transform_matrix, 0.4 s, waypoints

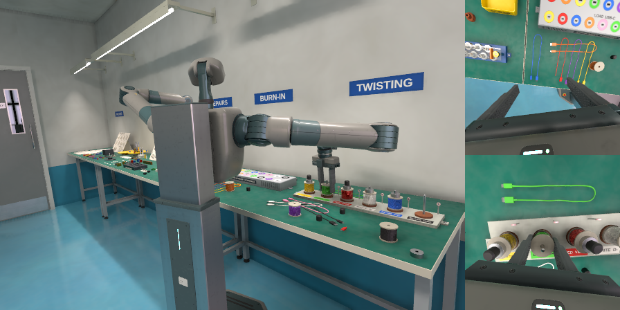R 454 -402 52, 7 -4 -100, -46 -89 0, 52. L 430 447 283, 0 0 -100, 0 -100 0, 128. Base. Camera -865 -707 456, 83 53 -16, 53 -84 -6
right matrix: 0.884 -0.462 0.068 0.454 -0.461 -0.887 -0.036 -0.402 0.077 0.000 -0.997 0.052; gripper: 0.052
left matrix: 1.000 0.001 -0.002 0.430 0.001 -1.000 -0.001 0.447 -0.002 0.001 -1.000 0.283; gripper: 0.128
base: 0.000 0.000 0.000

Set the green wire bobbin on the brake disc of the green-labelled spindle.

right matrix: 0.878 -0.474 0.066 0.454 -0.473 -0.881 -0.035 -0.402 0.075 -0.001 -0.997 0.048; gripper: 0.042
left matrix: 1.000 0.001 0.000 0.430 0.001 -1.000 -0.001 0.446 0.000 0.001 -1.000 0.283
